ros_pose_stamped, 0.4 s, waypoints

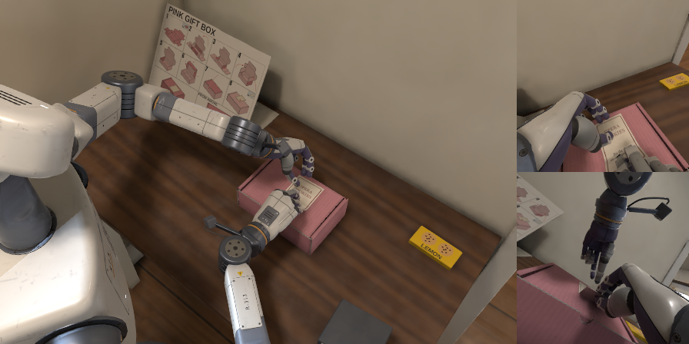R 534 156 858, 66 34 -67, 59 31 75, 0, tips 15 42 123, 24 51 125, 5 53 124, -10 43 56, -22 42 51. L 583 201 882, 19 -37 -91, -89 -46 0, 23, tips 15 -28 125, 24 -66 126, 6 -66 126, -10 -40 66, -21 -39 60. Base. Camera 209 -458 1866, 23 57 -79, 92 -38 -1
right_pose: {position: {x: 0.5337, y: 0.1558, z: 0.8582}, orientation: {x: 0.474, y: 0.780, z: 0.349, w: 0.211}}
right_gripper: {position: 0.0000}
right_thumb: {thumb_x: 0.0149, thumb_y: 0.0420, thumb_z: 0.1233}
right_index: {index_x: 0.0241, index_y: 0.0515, index_z: 0.1253}
right_middle: {middle_x: 0.0054, middle_y: 0.0529, middle_z: 0.1245}
right_ring: {ring_x: -0.0101, ring_y: 0.0434, ring_z: 0.0557}
right_little: {little_x: -0.0221, little_y: 0.0421, little_z: 0.0506}
left_pose: {position: {x: 0.5827, y: 0.2007, z: 0.8816}, orientation: {x: 0.836, y: -0.507, z: 0.179, w: 0.111}}
left_gripper: {position: 0.0229}
left_thumb: {thumb_x: 0.0152, thumb_y: -0.0280, thumb_z: 0.1247}
left_index: {index_x: 0.0238, index_y: -0.0656, index_z: 0.1257}
left_middle: {middle_x: 0.0059, middle_y: -0.0662, middle_z: 0.1255}
left_ring: {ring_x: -0.0096, ring_y: -0.0401, ring_z: 0.0657}
left_little: {little_x: -0.0215, little_y: -0.0390, little_z: 0.0596}
base: {forward: 0.0000, left: 0.0000, turn_left: 0.000}

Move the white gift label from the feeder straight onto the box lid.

right_pose: {position: {x: 0.5332, y: 0.1560, z: 0.8587}, orientation: {x: 0.474, y: 0.780, z: 0.349, w: 0.211}}
right_thumb: {thumb_x: 0.0168, thumb_y: 0.0564, thumb_z: 0.1179}
right_index: {index_x: 0.0208, index_y: 0.0402, index_z: 0.1204}
right_middle: {middle_x: 0.0054, middle_y: 0.0444, middle_z: 0.1201}
right_ring: {ring_x: -0.0102, ring_y: 0.0436, ring_z: 0.0556}
right_little: {little_x: -0.0217, little_y: 0.0421, little_z: 0.0505}
left_pose: {position: {x: 0.5910, y: 0.1849, z: 0.8401}, orientation: {x: 0.836, y: -0.506, z: 0.180, w: 0.110}}
left_gripper: {position: 0.0231}
left_thumb: {thumb_x: 0.0152, thumb_y: -0.0281, thumb_z: 0.1249}
left_index: {index_x: 0.0238, index_y: -0.0654, index_z: 0.1259}
left_middle: {middle_x: 0.0059, middle_y: -0.0663, middle_z: 0.1255}
left_ring: {ring_x: -0.0096, ring_y: -0.0401, ring_z: 0.0658}
left_little: {little_x: -0.0213, little_y: -0.0391, little_z: 0.0597}
base: {forward: 0.0002, left: 0.0001, turn_left: 0.000}
